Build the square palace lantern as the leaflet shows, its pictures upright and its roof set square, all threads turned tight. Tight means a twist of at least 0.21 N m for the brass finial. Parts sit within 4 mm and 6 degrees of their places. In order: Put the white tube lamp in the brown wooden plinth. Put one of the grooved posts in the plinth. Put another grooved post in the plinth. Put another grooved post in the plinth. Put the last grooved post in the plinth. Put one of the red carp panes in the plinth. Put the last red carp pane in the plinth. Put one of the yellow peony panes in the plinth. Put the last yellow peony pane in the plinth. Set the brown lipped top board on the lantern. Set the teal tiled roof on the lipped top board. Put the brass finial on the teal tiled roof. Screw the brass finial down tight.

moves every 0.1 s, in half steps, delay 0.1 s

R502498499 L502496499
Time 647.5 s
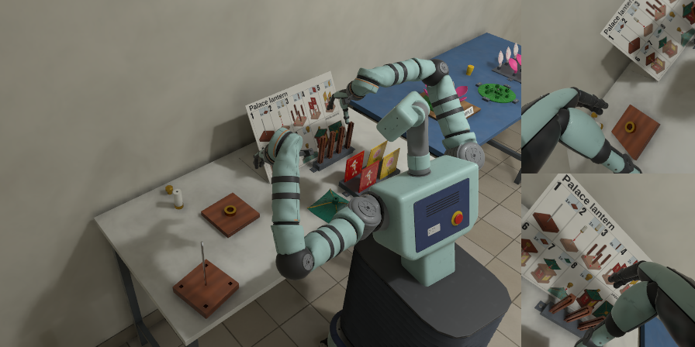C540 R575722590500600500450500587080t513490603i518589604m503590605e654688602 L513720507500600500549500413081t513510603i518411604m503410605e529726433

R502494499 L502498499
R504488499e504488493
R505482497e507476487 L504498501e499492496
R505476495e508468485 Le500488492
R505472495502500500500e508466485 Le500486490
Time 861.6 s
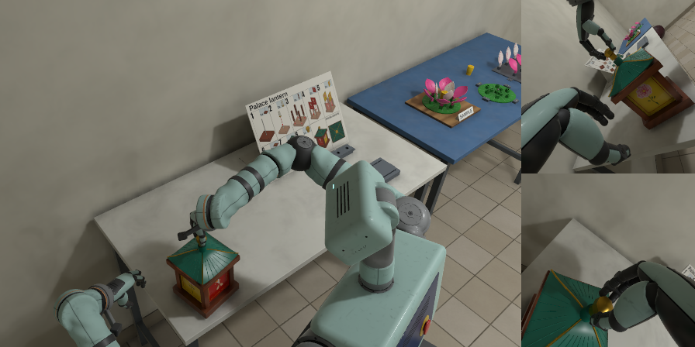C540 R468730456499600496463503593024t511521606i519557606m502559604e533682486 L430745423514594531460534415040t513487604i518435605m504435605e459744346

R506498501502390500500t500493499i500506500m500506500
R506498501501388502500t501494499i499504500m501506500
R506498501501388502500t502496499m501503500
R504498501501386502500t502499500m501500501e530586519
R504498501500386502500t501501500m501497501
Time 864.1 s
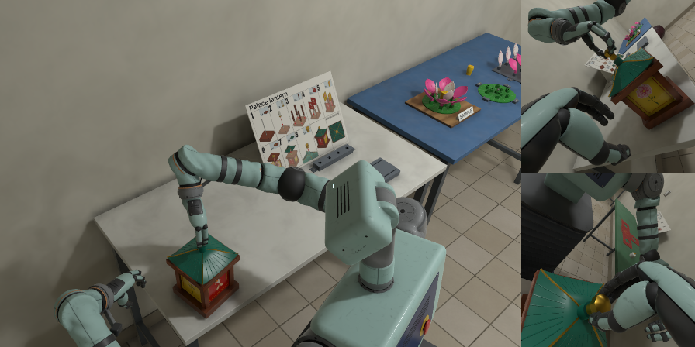C540 R469730456499600500523501403024t512520605i518557606m504557606e529707484 L430745423514594531460534415040t513487604i518435605m504435605e459744346

Rt501510497
R504496501500526500500t500506499i500494499
R504496499500574500500
R504496501500606500500
R504496501500616502500t502509498e557546554
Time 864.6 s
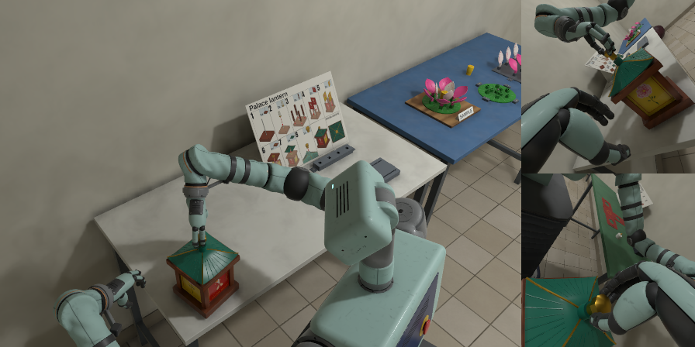C540 R469730456500600502487502401022t512521604i518556605m504556604e534712489 L430745423514594531460534415040t513487604i518435605m504435605e459744346

R504498499500618502500t503510498
R502496499498618501500i499493498m500498500
R502496499498616501500e527488527
R502498499500616502500
R502498499500616502500
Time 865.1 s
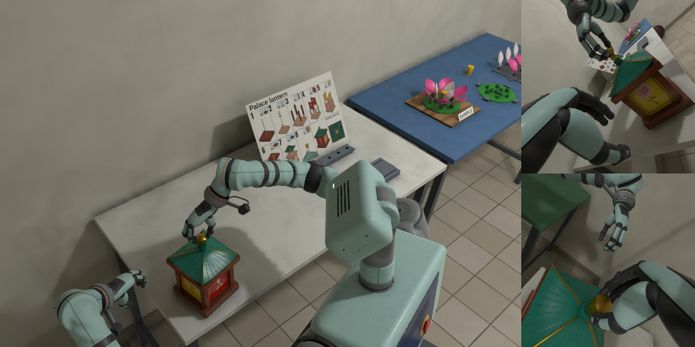C540 R469731456502600501405502468022t512522604i518557605m504556605e546715501 L430745423514594531460534415040t513487604i518435605m504435605e459744346

R503496497500616502500
R500498498500618500500
R500498498500618500500
R500496498502618500500
R500498498502618499500
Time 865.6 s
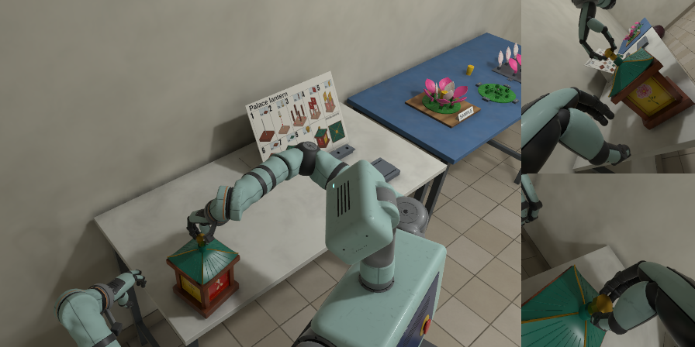C540 R468731456501600499429502571022t511522604i518556605m503557605e538695495 L430745423514594531460534415040t513487604i518435605m504435605e459744346

R502496500502592499500e468412419
R502494500502544500500
Rt504509498m500496499
hold
hold
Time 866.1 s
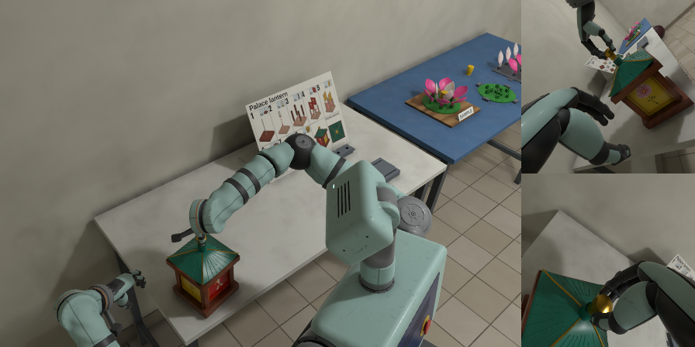C540 R468731456501600499475501597022t512522604i518557605m503557605e532677481 L430745423514594531460534415040t513487604i518435605m504435605e459744346

hold
hold
R502496500500498500500t502505499i499496499m500499499
R504496501500496500500t500499500i500499500m500499500
R504496501500488500500i500501500m500501500
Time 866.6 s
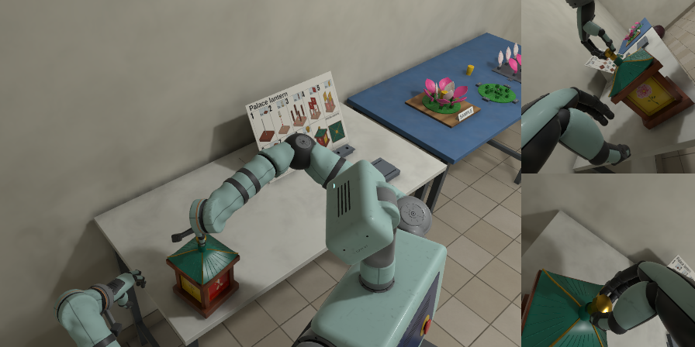C540 R468731456501600500474501597022t512522604i518557605m503557605e531677481 L430745423514594531460534415040t513487604i518435605m504435605e459744346

R502496499500474500500t500499500i500502500m500502500
R504498499500440500500t500498500i500502500m500503500
R504498499500406500500t500497500i500503500m500503500
R506498501500390500500t500496500i500504500m500504500
R506498501500386500500i500503500
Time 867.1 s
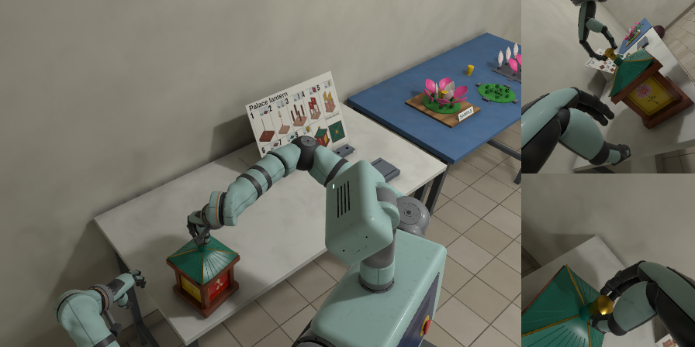C540 R468730456502600500427501568029t512519604i518560605m503560605e536687491 L430745423514594531460534415040t513487604i518435605m504435605e459744346

R506498501500386502500e546602550
R504498501500386502500
R503498503500386500500t501499500
R503496503498388500500e507556497
R504498501498388500500
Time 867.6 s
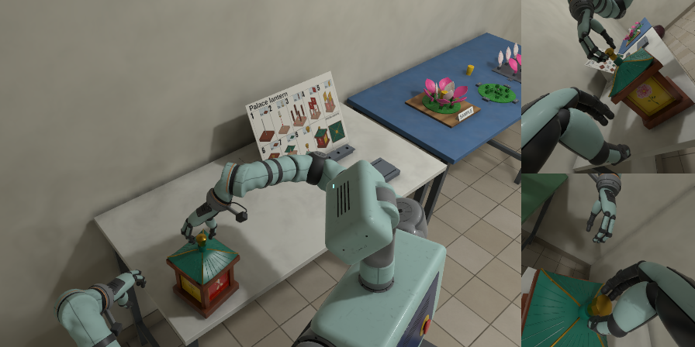C540 R469730456501600502405502468034t512516604i518562605m503563605e547709503 L430745423514594531460534415040t513487604i518435605m504435605e459744346

R502500500498388500500
R502498500498386500500
R502496500500386500500
R502496500500388500500
R502496500500396500500
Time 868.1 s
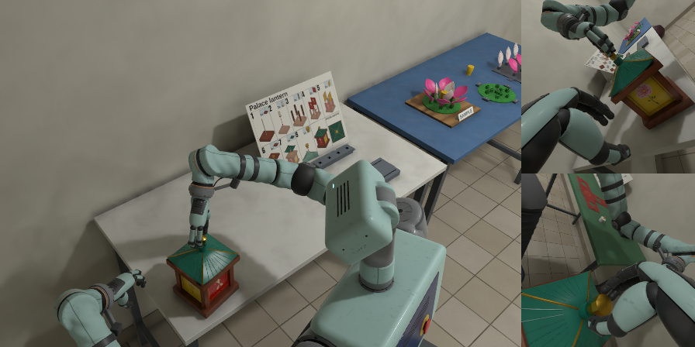C540 R469731457500600501473501404034t513516604i518562605m503563605e538712495 L430745423514594531460534415040t513487604i518435605m504435605e459744346

R502496499501434502500
hold
hold
hold
Rt500503500i500497500m501497500
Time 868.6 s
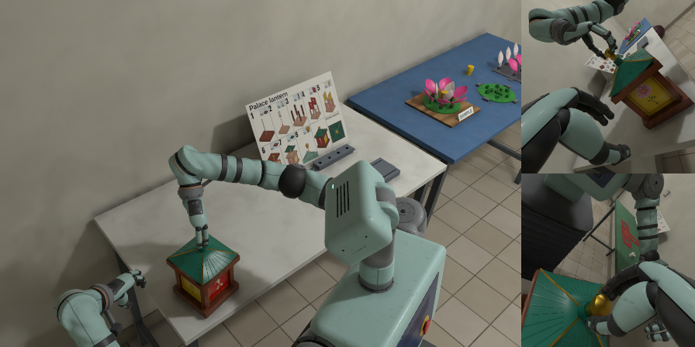C540 R469730457499600500523500403034t513516604i518562605m503563605e530706485 L430745423514594531460534415040t513487604i518435605m504435605e459744346

Rt500508500i500491500m500491500
Ri500493500m500493500
Rt500505499i500497499m500498499
Rt500508498i499496498m500500499
Rt501510497i499494498m500499499
R504496501500508500500
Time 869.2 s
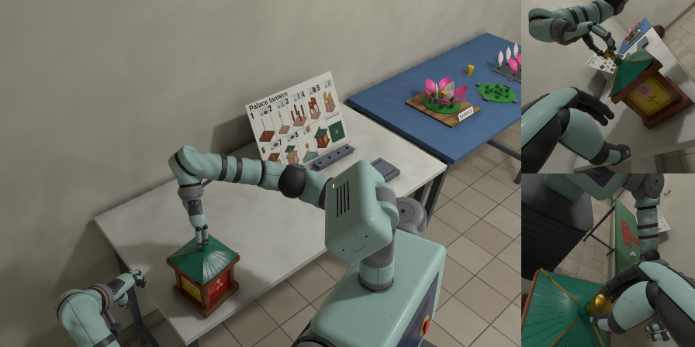C540 R469731457499600500523501403023t513522604i518557605m503557605e530706485 L430745423514594531460534415040t513487604i518435605m504435605e459744346

R504496499500548500500t501509498i500493498m500497499e524530530
R504498499500594500500
R504496501500614500500t501510498i500493499
R504496501500616502500m500499500e556528552
R504498501497616503500
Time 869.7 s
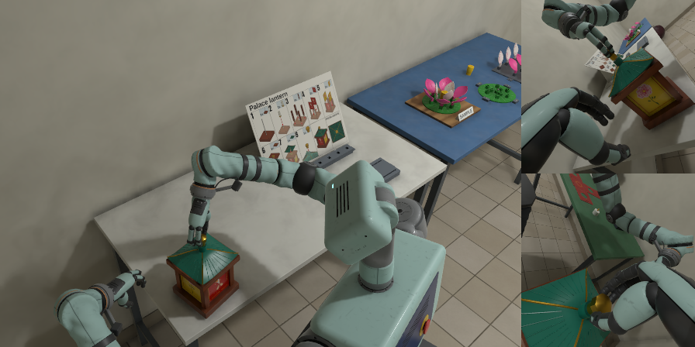C540 R469731457501600502454502411022t512522604i518557605m503556604e539713496 L430745423514594531460534415040t513487604i518435605m504435605e459744346

R502498500498618501500
R502498500498618501500e518468521
R502498500500616502500
R502498500500616500500
R502498500500618500500
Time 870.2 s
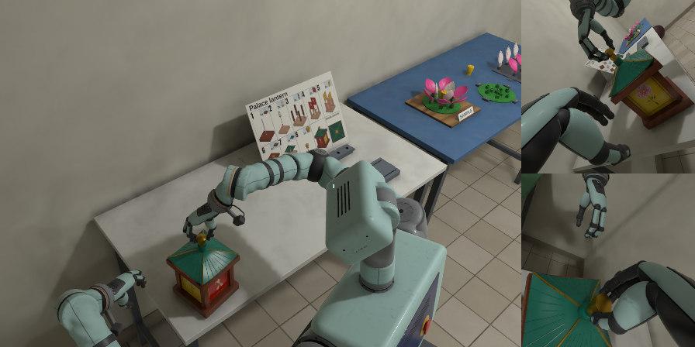C540 R469731457501600501400501491022t512522604i518557605m503557605e547707503 L430745423514594531460534415040t513487604i518435605m504435605e459744346

R502498500500618502500
R502498500500618502500
R501498502500618500500
R501498502500610500500
R501496502500570500500
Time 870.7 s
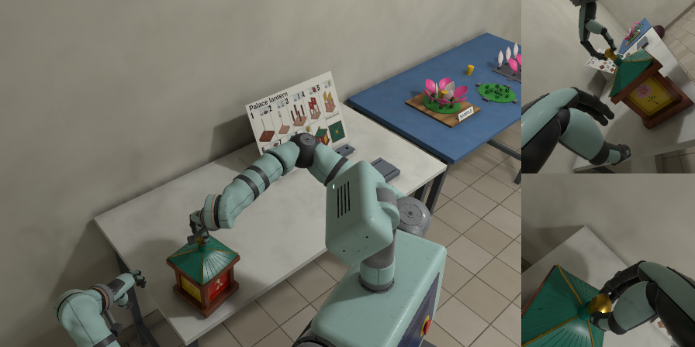C540 R469731456501600500457501590022t512522604i518557605m503556605e535682488 L430745422514594531460534415040t513487604i518435605m504435605e459744346

Rt503510498
hold
R503496503500500500500t504509498i499494498
R504498501t502508499i499496499
R504498499500498500500t500503500i500499500m501500500
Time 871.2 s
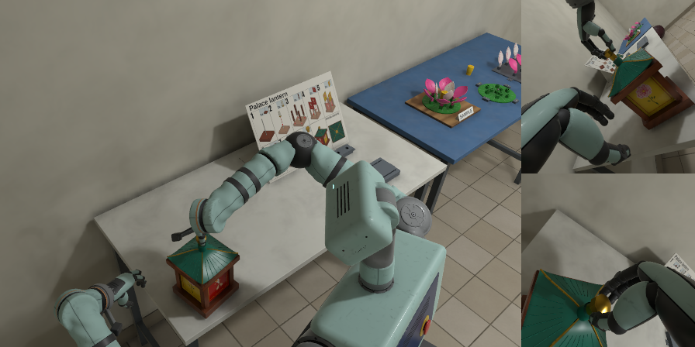C540 R468730457501600500476500597022t513521604i518556605m503556605e532675480 L430745423514594531460534415040t513487604i518435605m504435605e459744346

R502498500498494500500t499500500i500501500m500501500
R504498501498488500500t499499500i500501500m500502500e501522515
R506498501498474500500t499499499i500502500m499503500
R504498499500438500500t499498499i500503500m500503500
R505500497500404500500t499496499i500504500m500504500
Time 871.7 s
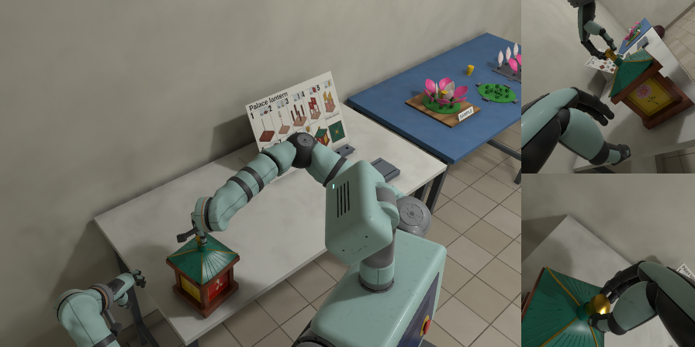C540 R469731457501600500460501591026t512519605i518558606m503558605e533678484 L430745423514594531460534415040t513487604i518435605m504435605e459744346

R504498499498390500500i500504500
R504496501498388500500t500498500
R504496501500386502500i500501500m500502501e544600547
R504498501500386502500
R504498501500386502500t501500501
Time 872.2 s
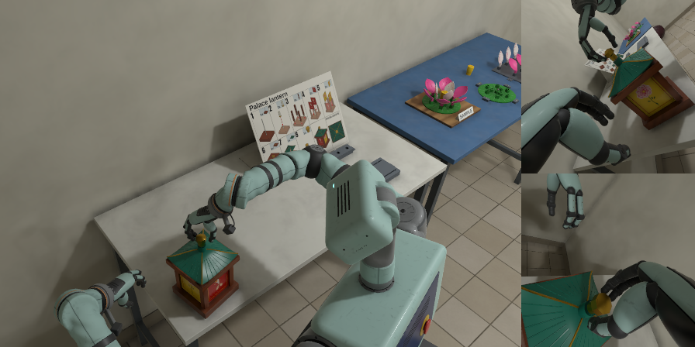C540 R469731456502600501401502511034t512516604i518563606m503562605e544702501 L430745423514594531460534415040t513487604i518435605m504435605e459744346

R503498503498386501500e506556499
R501498502498386500500
R502498500498386500500
R502496499498388500500e453502456
R502496499500388500500
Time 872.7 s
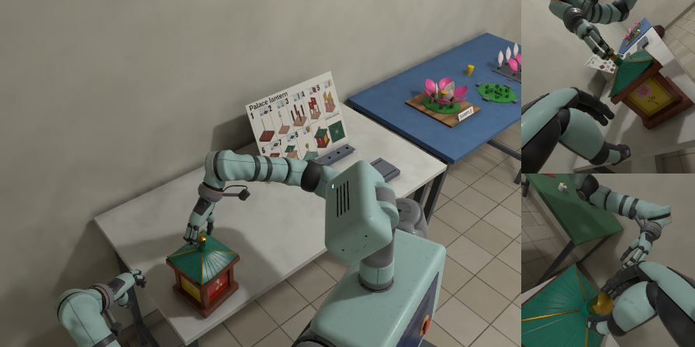C540 R469731457501600501444501417034t513516605i518563606m503562606e545714500 L430745423514594531460534415040t513487604i518435605m504435605e458744346

R502498499500386500500
R502496500500394500500
R502496500502434500500
R502496499502478500500
hold
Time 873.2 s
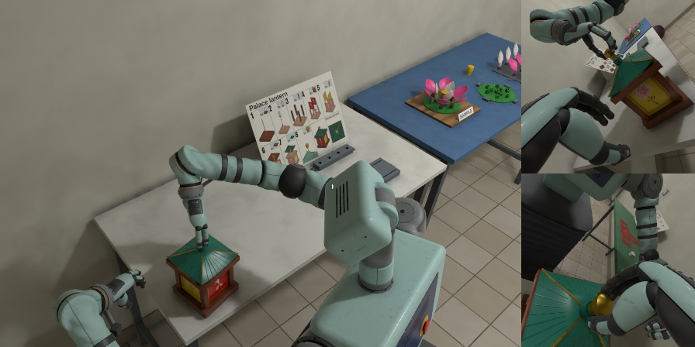C540 R469731457499600500523500403034t513516605i518563606m503562606e530706486 L430745422514594531460534415040t513487604i518435605m504435605e459744346

hold
Rt500504500i500497500m500497500
Rt500510500i500491500m500491500
Rt500506500i500494500m500495500
Rt500507498i499496499m500498499
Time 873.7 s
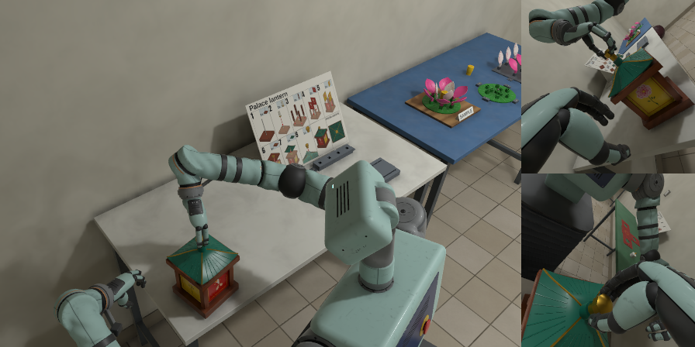C540 R469731457499600500523500403024t513521605i518558606m503558606e530706485 L430745423514594531460534415040t513487604i518435605m504435605e459744346

Rt501508497i499495498m501498498
Rt501510497i499494498
R504496501500508500500t500506499i500496499
R504496499500550500500t500505499
R504496499500594500500
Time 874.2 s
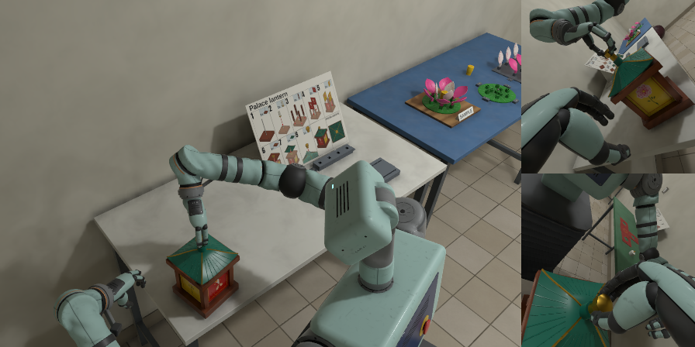C540 R469731457500600501516501401023t513522604i518557605m504558605e530706486 L430745423514594531460534415040t513487604i518435605m504435605e459744346

R506496501500612502500e560546561
R504496501500616502500t501508498i499496499
R502496499500618502500t502508498i499494499m500496499
R502498499498618501500t502508498e539488536
R502498499498618501500
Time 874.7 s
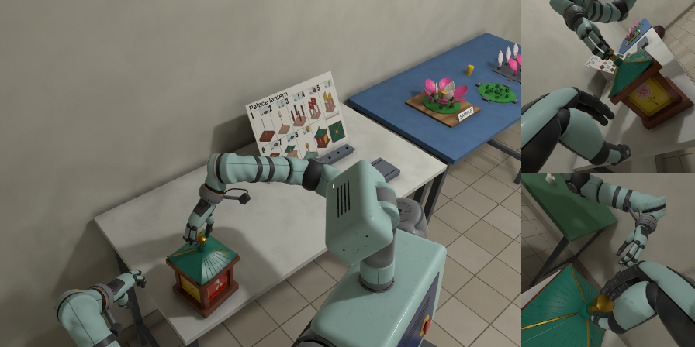C540 R469731456501600502428502430022t512523604i518558605m504558605e545713501 L430745423514594531460534415040t513487604i518435605m504435605e459744346

R500496500500618502500e497454503
R500496500500618502500
R500498500500618502500
R500498500500618500500
R502498500500618500500
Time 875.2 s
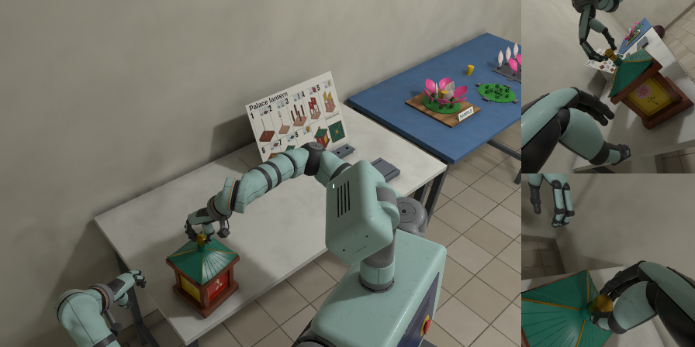C540 R468731456501600499411502545022t513523604i518557605m504558605e543699500 L430745423514594531460534415040t513487604i518435605m504435605e459744346

R501498502502618500500
R501496502502610499500
R503494503502568500500
R503496503502524500500
Rt501507499i500495499m500498500
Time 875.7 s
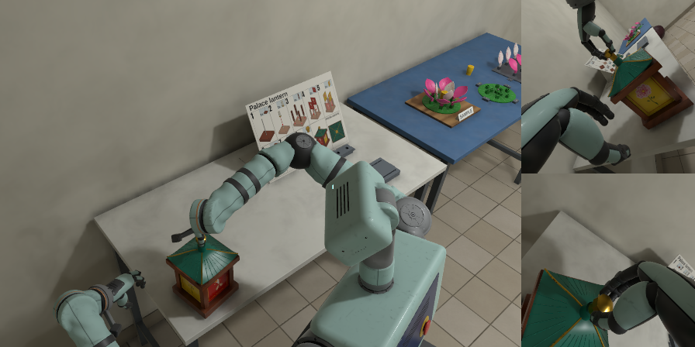C540 R468731456500600499476501597022t513523604i518557605m504558605e532676481 L430745422514594531460534415040t513487604i518435605m504435605e459744346

Rt501505499i500497499
R504496501t500505499m500499500
R504496501500498500500t500502500i500499500
R504498501500494500500t500500499i500501500m500501500
R504498501500486500500t500499500i500501500m500502500
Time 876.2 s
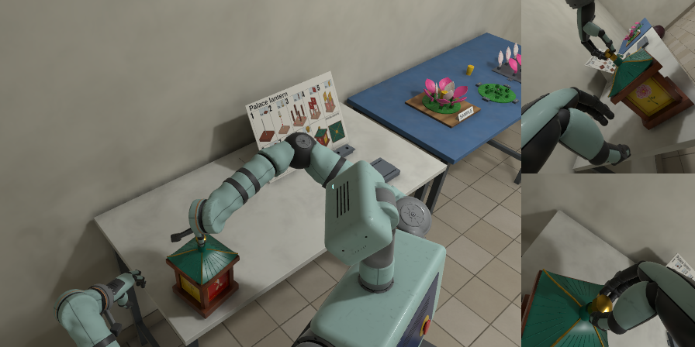C540 R468731456500600499476501597023t513522604i518557605m504557605e532676480 L430745423514594531460534415040t513487604i518435605m504435605e459744346

R504496501500474500500t500499500i500502500m500503500
R504498499500440500500t500498500i500503500m500503500e518556554
R504498499500404500500t500497500i500504500m500503500
R506498501500390500500
R506496501500388500500
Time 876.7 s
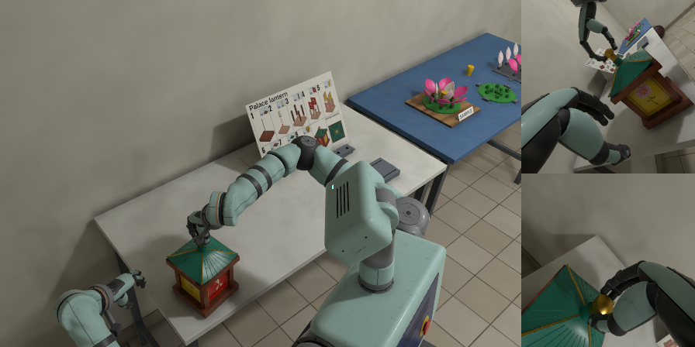C540 R468731456502600500427501569030t513518604i518561605m504562605e536687492 L430745423514594531460534415040t513487604i518435605m504435605e459744346

R504496501500386502500t500498500
R504498501500386502500e539588534
R503498503500386500500
R503498503498386500500
R501498502498388500500e488542483
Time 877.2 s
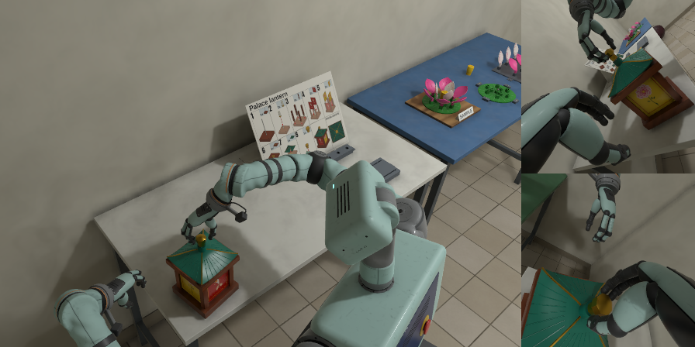C540 R469731456502600502402502479033t513516604i518562605m504562605e547709503 L430745423514594531460534415040t513487604i518435605m504435605e459744346

R501498502498388500500
R502498500498386500500
R502496499500386500500
R504496499500386500500
R504496501500396500500
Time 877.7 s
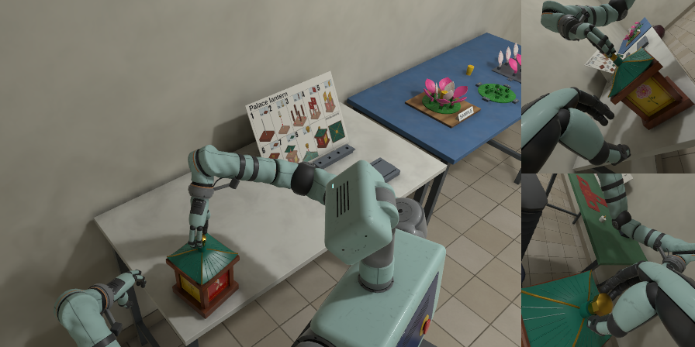C540 R469731457500600501484501401033t513516604i518562605m504562605e538712495 L430745423514594531460534415040t513487604i518435605m504435605e459744346

R502496500502436500500
R502496499502478500500
R506496501502496500500
hold
R504498501
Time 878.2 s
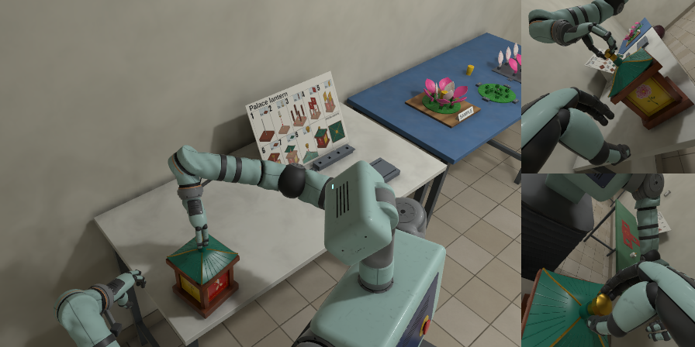C540 R469731457500600500524500403033t513516604i518562605m504562605e530705485 L430745423514594531460534415040t513487604i518435605m504435605e459744346

hold
R503498497
hold
hold
R504498501
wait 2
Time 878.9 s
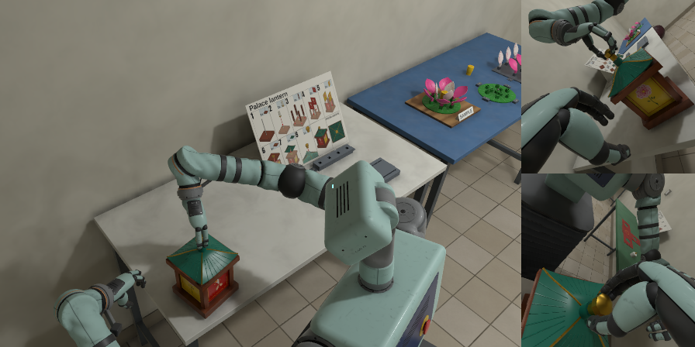C540 R468731457500600501523501403033t513516604i518562605m504562605e530705485 L430745423514594531460534415040t513487604i518435605m504435605e459744346

Rt500505500i499494500m500494500
Rt500511500i499489500m500489500
Rt500503500i500498500m500499500
Rt500506499i500497499m500500499
Rt500509497i500495497m500499498
Ri500494498
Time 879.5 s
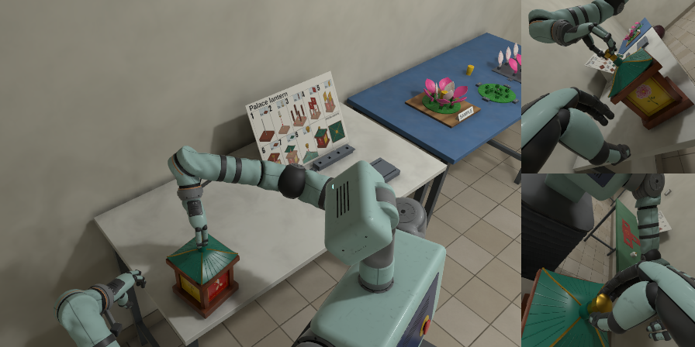C540 R468731457500600501523501403024t513522604i518558605m504558605e530705485 L430745423514594531460534415040t513487604i518435605m504435605e459744346

R504496499500526500500t500506499
R504496499500574500500
R504496499500606500500t501506499m500498500e557550563
R504496499500616502500t502508498
R504496499500618502500t503509498i499495499m500498500
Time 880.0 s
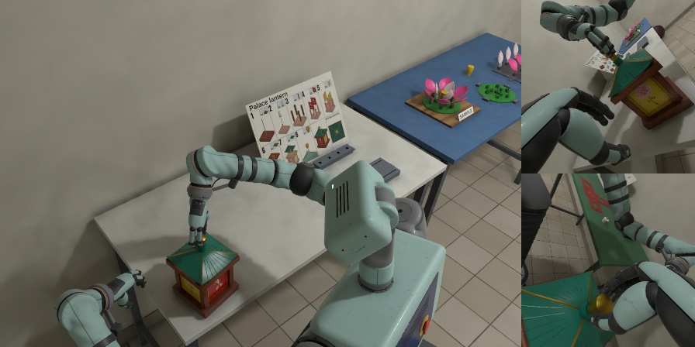C540 R469731457501600502465502406022t512522604i518557605m503557605e537712494 L430745423514594531460534415040t513487604i518435605m504435605e459744346

R502496499498618501500t503510498i499494499m500497499e546498540
R502498499497618503500
R503498497500618502500i499493499
R501498496498616501500
R500498498500616502500e467438476
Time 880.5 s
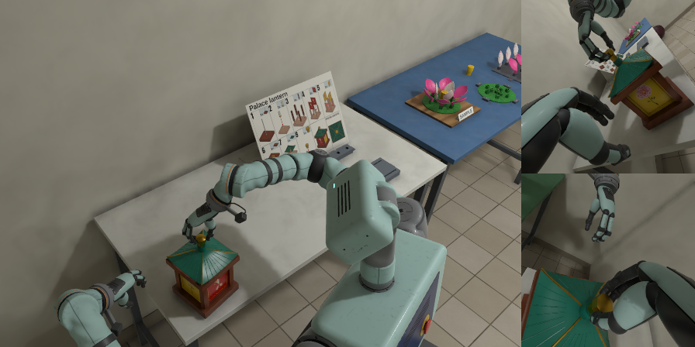C540 R469731456502600501402502480022t512522604i518557605m503557605e547708503 L430745423514594531460534415040t513487604i518435605m504435605e459744346

R500498498500618500500
R500498498500618500500
R500498500502618500500
R500498500502620499500
R502496500502592499500
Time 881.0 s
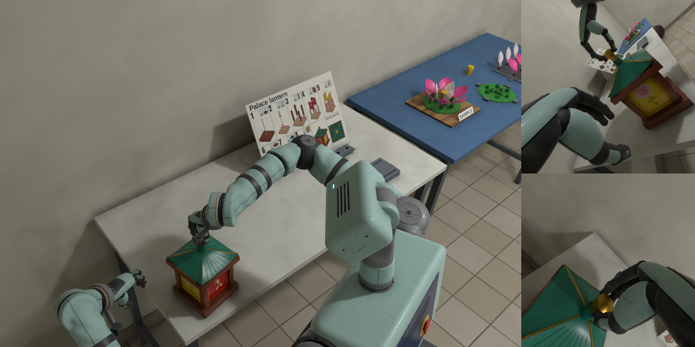C540 R468731456500600498439502579022t512522604i517557605m503557605e536686491 L430745423514594531460534415040t513487604i518435605m504435605e458744346

R502496500502544500500
hold
R503496503
hold
Rt503511497
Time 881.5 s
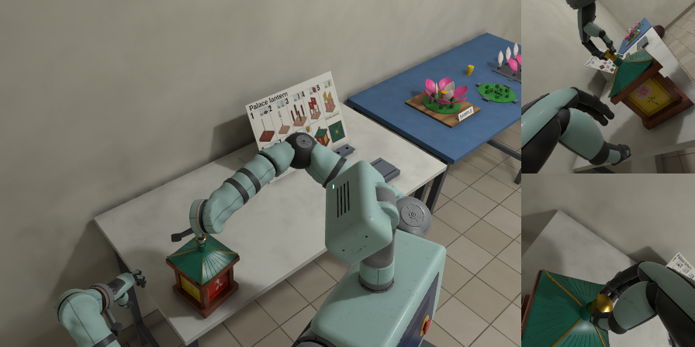C540 R468731456500600499476501597022t512522604i517557605m503557605e532676480 L430745423514594531460534415040t513487604i518435605m504435605e458744346

Rt502505499i500497499m500499500
R502496500500498498500t500499500i501500500m501500500
R502498500500492498500i500501500m500501500
R502498499500484500500t500499500i500502500m500502500
R504498499500458500500t500498500i499503500m500503500
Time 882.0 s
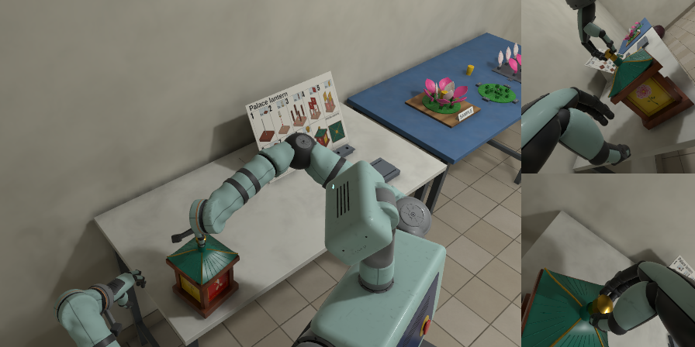C540 R468731456501600499472501596025t512520604i518558606m504558605e532677481 L430745423514594531460534415040t513487604i518435605m504435605e458744346

R504496499500420500500t500497500i500503500m500503500e530572573
R506496499500394502500t500496500i500503500m500504500
R505498503500388502500m500502500
R505498503500386500500i500502500
R504498501500386500500t501499500
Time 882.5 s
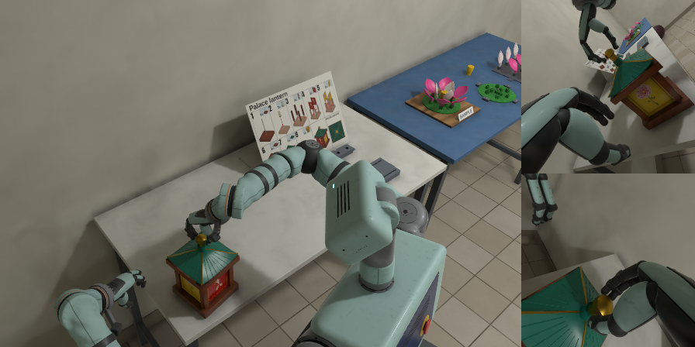C540 R468731456501600500415501552032t512517604i518562606m503562605e540695497 L430745423514594531460534415040t513487604i518435605m504435605e459744346

R504498501500386502500
R504496501498386501500e517566508
R504496501498386500500
R501498502500388500500
R502498500500388500500e460514462
